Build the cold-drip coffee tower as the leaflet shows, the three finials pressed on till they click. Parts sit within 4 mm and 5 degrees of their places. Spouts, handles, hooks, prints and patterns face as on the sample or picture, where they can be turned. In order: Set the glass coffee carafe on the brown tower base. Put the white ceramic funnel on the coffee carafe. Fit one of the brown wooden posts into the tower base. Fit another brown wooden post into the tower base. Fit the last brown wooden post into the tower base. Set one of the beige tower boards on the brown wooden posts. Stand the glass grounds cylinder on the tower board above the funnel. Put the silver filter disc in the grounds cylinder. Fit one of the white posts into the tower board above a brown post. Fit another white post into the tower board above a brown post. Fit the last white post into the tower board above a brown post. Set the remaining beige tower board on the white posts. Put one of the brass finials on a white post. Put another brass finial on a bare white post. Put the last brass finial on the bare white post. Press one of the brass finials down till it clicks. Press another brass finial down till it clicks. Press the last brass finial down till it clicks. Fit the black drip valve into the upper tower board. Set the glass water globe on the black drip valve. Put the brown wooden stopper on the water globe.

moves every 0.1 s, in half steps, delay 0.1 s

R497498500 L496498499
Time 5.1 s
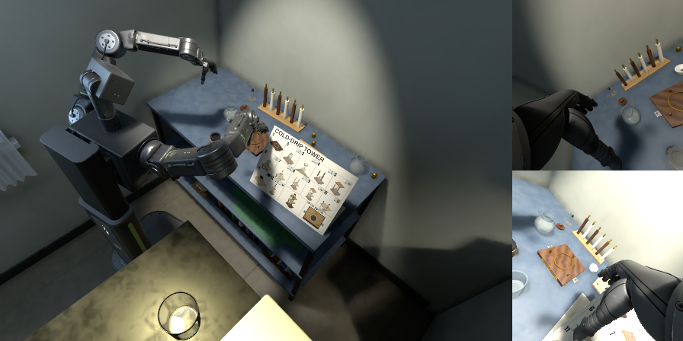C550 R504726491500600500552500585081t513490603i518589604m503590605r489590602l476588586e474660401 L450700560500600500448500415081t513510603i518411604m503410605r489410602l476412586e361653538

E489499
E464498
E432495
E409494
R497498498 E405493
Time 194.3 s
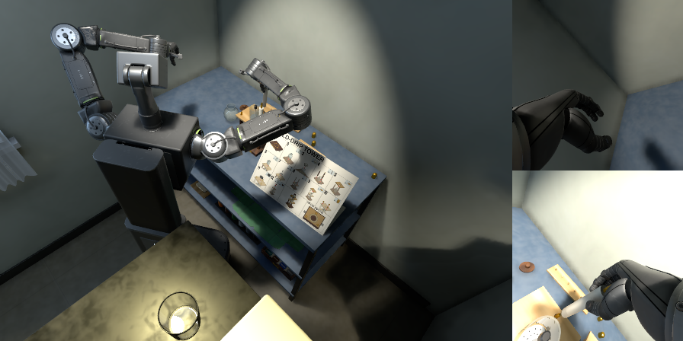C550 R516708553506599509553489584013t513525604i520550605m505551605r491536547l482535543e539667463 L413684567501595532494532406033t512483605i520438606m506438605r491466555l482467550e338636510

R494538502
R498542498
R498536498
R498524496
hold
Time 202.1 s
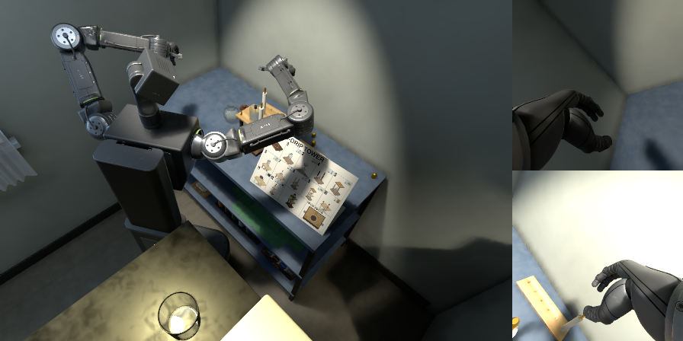C550 R540702562511597520544477587032t513517604i520562605m506562605r492534555l482533549e541670458 L413684567501595532494532406033t512483605i520438606m506438605r491466555l482467550e338636510

R610560536492488503500
R601576533493488502500
R586592527493488502500e488532547
R570606523493488502500e487540551
R552614516493488502500e487546551
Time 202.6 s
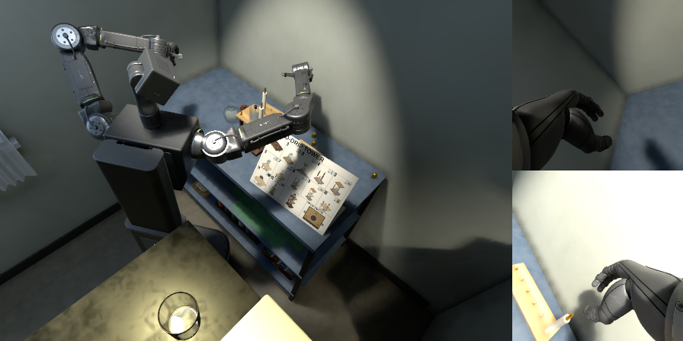C550 R562718569506599514535485592032t513517604i520562605m506562605r492534555l482533549e539676467 L413684567501595532494532406033t512483605i520438606m506438605r491466555l482467550e338636510

R536616512493488502500e485552544
R521600506495490502500
R510576502495492502500
R503548499
R497528497
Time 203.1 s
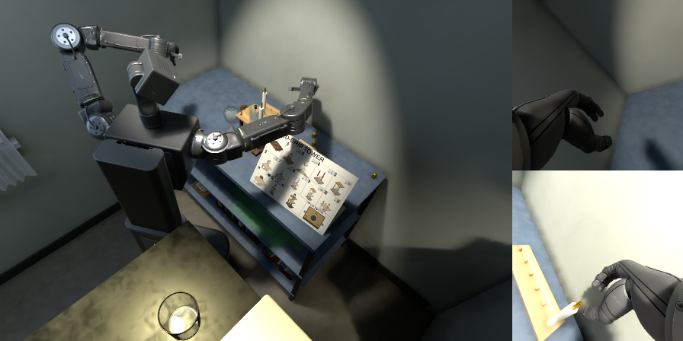C550 R568738571503599510529489595032t513517604i520562605m506562605r492534555l482533549e537685474 L413684567501595532494532406033t512483605i520438606m506438605r491466555l482467550e338636510

R496512499
R496504499
hold
hold
hold
hold
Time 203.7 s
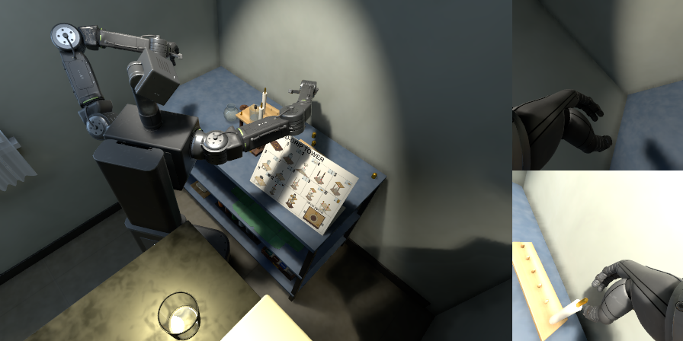C550 R568739571503599510529489595032t513517604i520562605m506562605r492534555l482533549e537686474 L413684567501595532494532406033t512483605i520438606m506438605r491466555l482467550e338636510

hold
hold
R496496499
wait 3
R494512498
R494528500
R494548500
R496558499
R496562499
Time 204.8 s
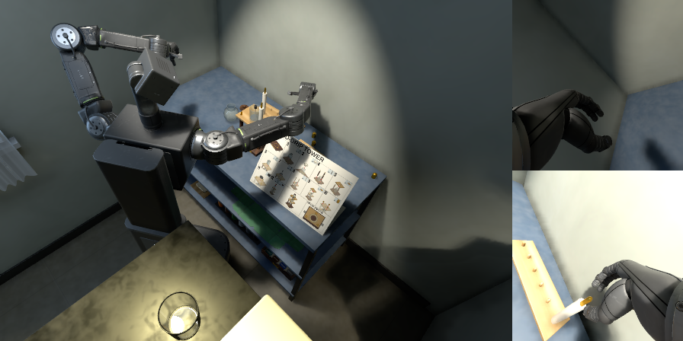C550 R567745572503599510529489595032t513517604i520562605m506562605r492534555l482533549e537689475 L413684567501595532494532406033t512483605i520438606m506438605r491466555l482467550e338636510

R496562499
R496554499
R497542497
R497528497
R497516497
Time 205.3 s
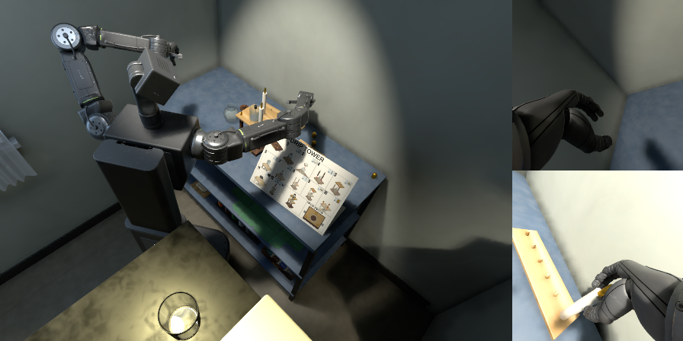C550 R567756572503599510529490595032t513517604i520562605m506562605r492534555l482533549e535695477 L413684567501595532494532406033t512483605i520438606m506438605r491466555l482467550e338636510

R496506499
hold
hold
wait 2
Rt500505500i500496500m500495500
hold
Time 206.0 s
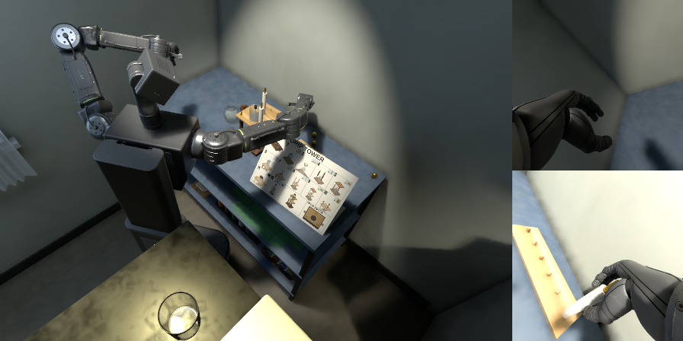C550 R567758572503599510529489595032t513517604i520562605m506562605r492534555l482533549e535695478 L413684567501595532494532406033t512483605i520438606m506438605r491466555l482467550e338636510

Ri500496500m500495500
Rt500504500i500496500m500494500
Rt500504500i500496500m500495500
Ri500496500m500494500
Rt500504500i500496500m500494500
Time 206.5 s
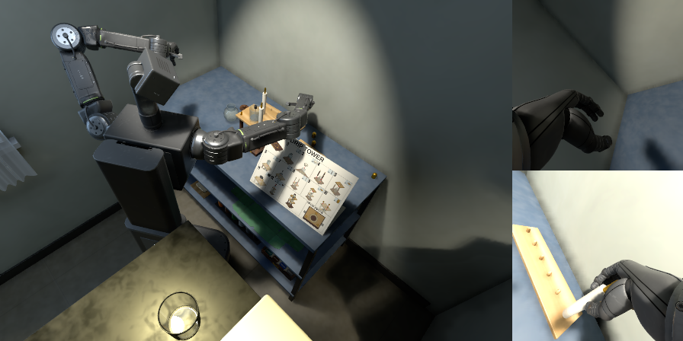C550 R567758572503599510529489595018t513524604i520555605m506554606r492534555l482533549e535695478 L413684567501595532494532406033t512483605i520438606m506438605r491466555l482467550e338636510

Rt500499500i500496500m500499499
Ri500496500
Ri500496500
Ri500495500
Rt500503500i499500500
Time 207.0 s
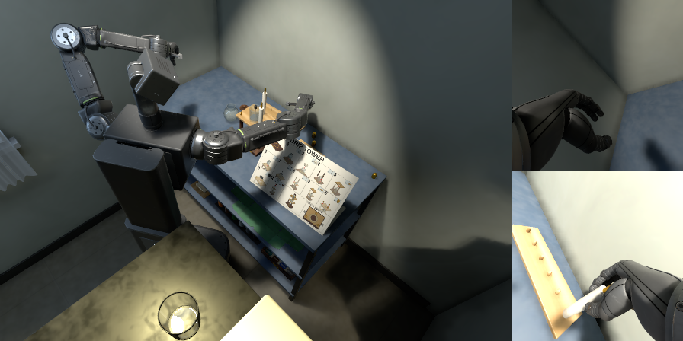C550 R567758572503599510529489595016t513522605i520550605m506552605r492534555l482533549e535695478 L413684567501595532494532406033t512483605i520438606m506438605r491466555l482467550e338636510

Rt500509498i499499499m499497499r500500499
Rt501508498r500500497l500500498
R497488497i500497499
R497472497i499496499m500496499l501500498e502480501
R497452497t500507498r500500498l501501498
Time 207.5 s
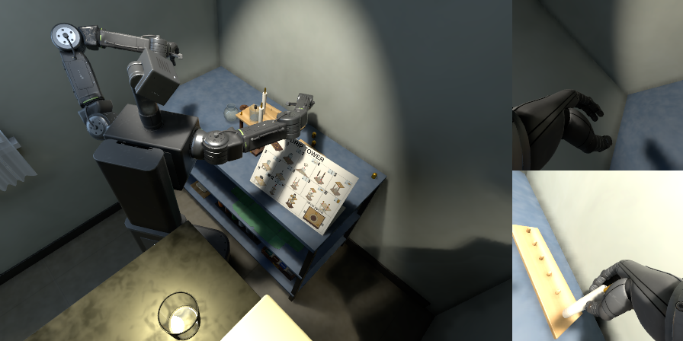C550 R567757572503599510529489595014t513524604i520550605m505552605r492534553l482533548e535694477 L413684567501595532494532406033t512483605i520438606m506438605r491466555l482467550e338636510

R495436496500498500500r500500498
R492416493t500508498r500500498l500500498
R488398487r500500498l500500498
R478384479500498500500
R469378469500496500500t500508498i500495498m500496498r500500498l500501498
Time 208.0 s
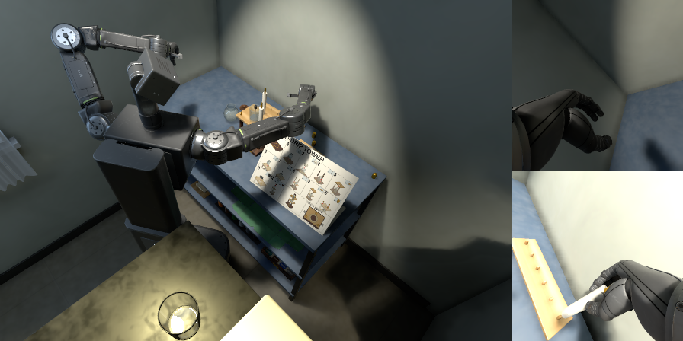C550 R566740570503599510528489595014t513524604i519550605m505552605r492534550l482534545e538685472 L413684567501595532494532406033t512483605i520438606m506438605r491466555l482467550e338636510

R458380460t501510498m500495498r500501498e519448445
R449384450500496500500t501511497i499495498e518452436
R438392444500496500500t501512497m500494498
R429400438r500501499
R421410437499496502500
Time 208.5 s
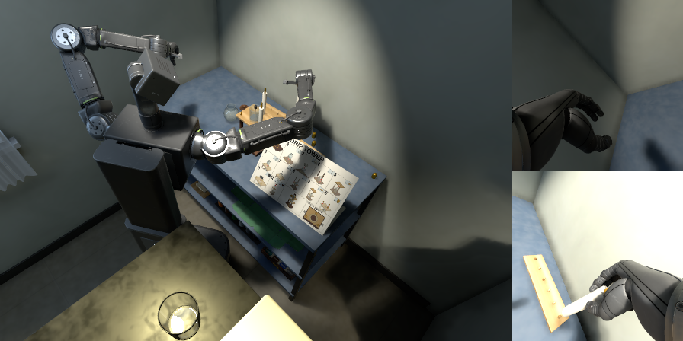C550 R556717561503599511525489596014t512525604i519550605m506552605r492535548l482535543e542676458 L413684567501595532494532406033t512483605i520438606m506438605r491466555l482467550e338636510

R413418436497496501500
R405426435497494501500
R400430438
R392438441500496500500
R385446447500496500500
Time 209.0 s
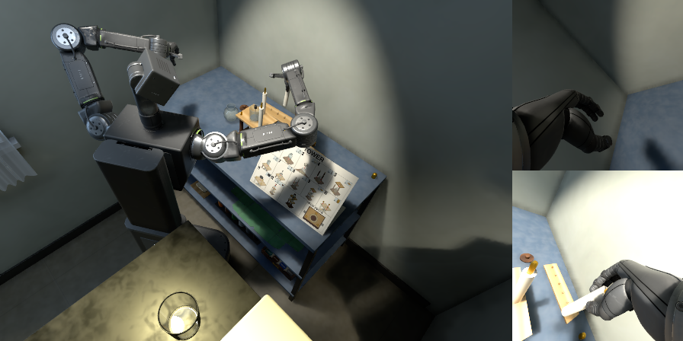C550 R537702548503599511523489597014t512525604i519550605m506552605r492536547l482535543e544675448 L413684567501595532494532406033t512483605i520438606m506438605r491466555l482467550e338636510

R381454454e497478492
R375462462497494501500e493470508
R370472476e489462524
R368482487e484458541
R367496506499496502500e477454560
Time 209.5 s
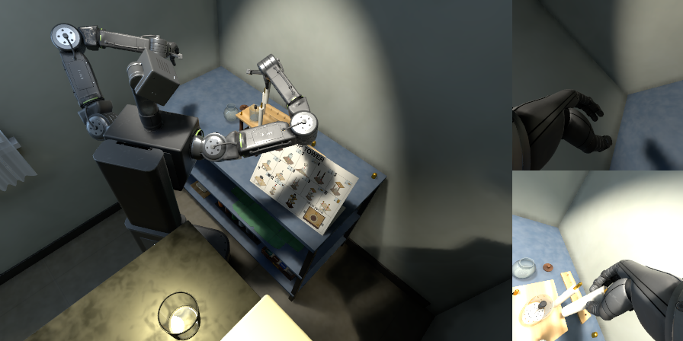C550 R515695541503599511520489597014t512525604i519550605m506552605r492536547l482535543e543671448 L413684567501595532494532406033t512483605i520438606m506438605r491466555l482467550e338636510

R371512523499496502500e471456575
R386534535499494502500e466464581
R407554541
R434564537500496500500
R460560525
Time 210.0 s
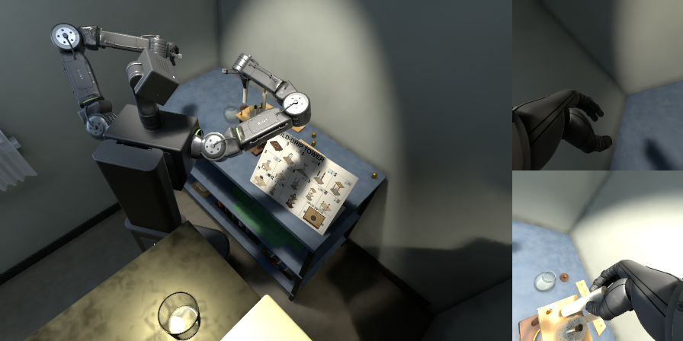C550 R491700547502599510518490598014t512525604i519550605m506552605r492536547l482535543e538663462 L413684567501595532494532406033t512483605i520438606m506438605r491466555l482467550e339636510

R480544512502498501500
R492528503
R498514499t500507498i500497499m499495498
hold
hold
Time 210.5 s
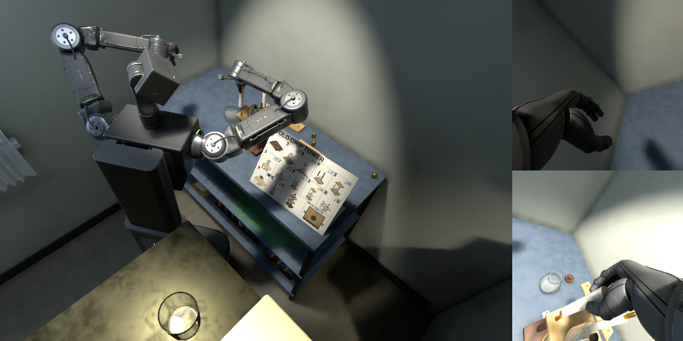C550 R488708550502599511517489598014t512524604i520550605m505552605r492536547l482535543e536664468 L413684567501595532494532406033t512483605i520438606m506438605r491466555l482467550e338636510

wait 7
R499500497
hold
hold
R498500499497500497500
R496502500496500494500
R495506502495500492500
R495514502
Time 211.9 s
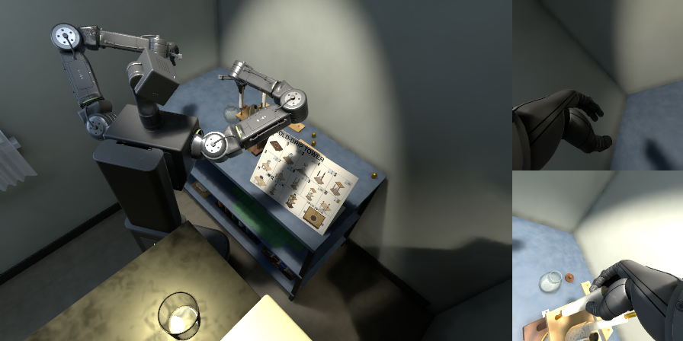C550 R488708550503599510517490598014t512524604i520550605m505551605r492536547l482535543e536664468 L413684567501595532494532406033t512483605i520438606m506438605r491466555l482467550e338636510

R496528500498500495500
R497540497
R499542497
R499536497
R499522497
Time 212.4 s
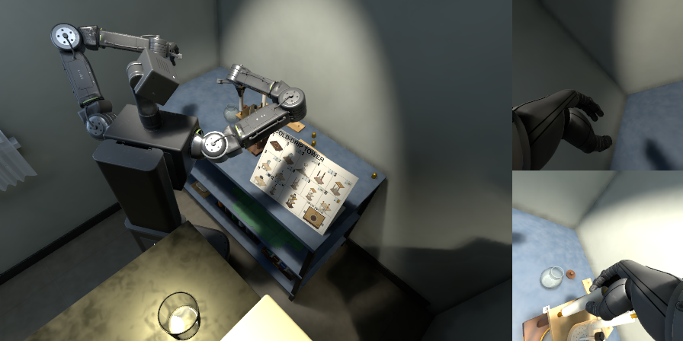C550 R487715551507599508516491598014t512524604i520550605m505551605r492536547l482535543e535666471 L413684567501595532494532406033t512483605i520438606m506438605r491466555l482467550e338636510

hold
hold
Rt500509498m500495497
Rt500510497i499496499m500494497
Rt501512497
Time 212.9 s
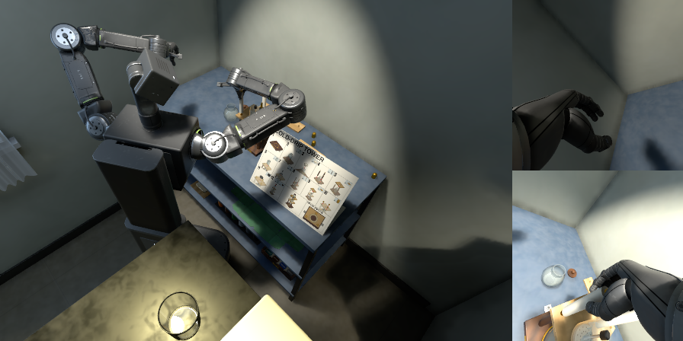C550 R487717550507599508516491598014t512524604i520549605m505551605r492536547l482535543e535667471 L413684567501595532494532406033t512483605i520438606m506438605r491466555l482467550e338636510

Rt500506499i500498500m500497499
Rt500499500i501500500m500500501
Ri500501500m500501500
Rt500498500i500502500m500502500
Rt500498500i500503500m500502500
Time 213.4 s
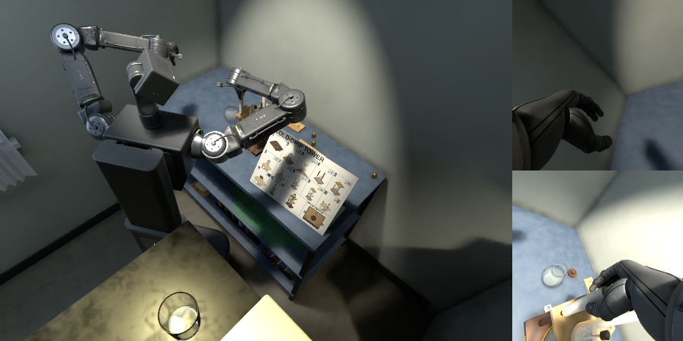C550 R487717550507599508516491598016t512523604i520550605m505552605r492536547l482535543e535667471 L413684567501595532494532406033t512483605i520438606m506438605r491466555l482467550e338636510

Rt500497500i500503500m500503500
Rt501494500i500509500m500507500r500500501l500500501
Rt501496500i500509500m500507500r500498505l501498503
Rl500498504
Rr500499503l500499503
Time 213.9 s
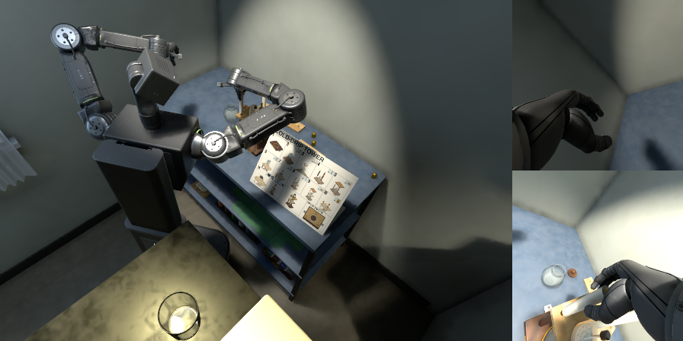C550 R487717550506599508516491598030t512517604i520559605m505560605r492534550l482534545e535667471 L413684567501595532494532406033t512483605i520438606m506438605r491466555l482467550e338636510

Rr500500502
Rr500500502l500500501
R499498497502500501500l500500501
R499500497506500500500r500500502l500500501e502498494
R500500496511500500500l501500501
R500502496513498501500r500500502l501500501
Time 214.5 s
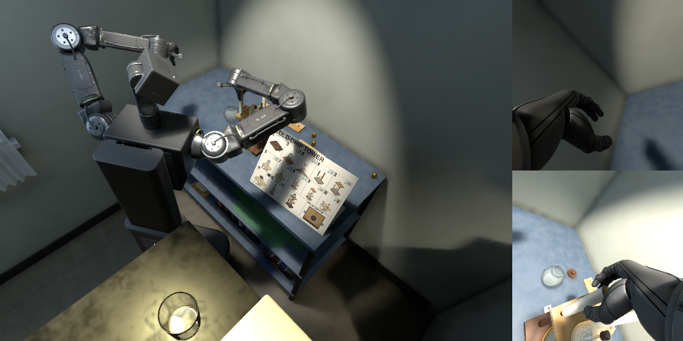C550 R487717551506599510516489598032t512517604i520561605m505561605r492534554l482533548e536667470 L413684567501595532494532406033t512483605i520438606m506438605r491466555l482467550e338636510

R500502494515498501500l500500501
R500502494515500499500l500500501
R500502494517500500500l500500501
R500502496517500500500
R500502496516498502500
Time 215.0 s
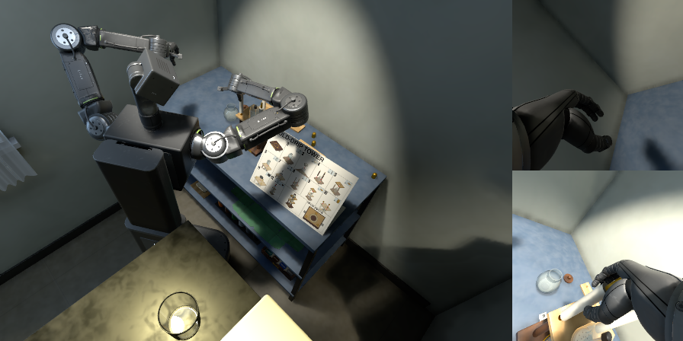C550 R488718550506598520516479596032t512517604i520561605m505561605r492534556l482533550e538670468 L413684567501595532494532406033t512483605i520438606m506438605r491466555l482467550e338636510

R500502496515500501500
R500506494513500501500
R500510496511500500500
R499516497
R500522500
